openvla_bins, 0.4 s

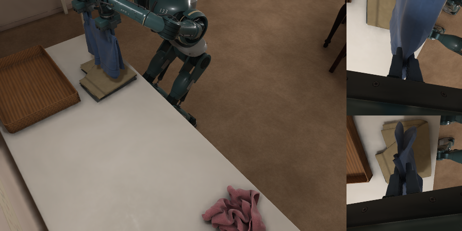R -426 -474 1432, -3 64 77, 70 -53 47, 8. L -295 -365 1350, -2 63 78, 70 -54 46, 8. Base. Camera 1886, 2 -64 -77

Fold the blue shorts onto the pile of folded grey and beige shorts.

128 128 128 128 128 128 9 128 128 128 128 128 128 11 128 128 128
